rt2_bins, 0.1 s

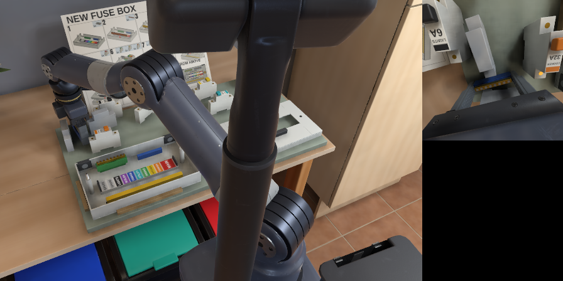R 601 324 37, 0 -1 -100, -97 -23 0, 79. Camera -290 292 806, 66 -28 -70, -36 -93 3

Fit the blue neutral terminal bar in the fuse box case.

0 128 128 133 128 128 128 93
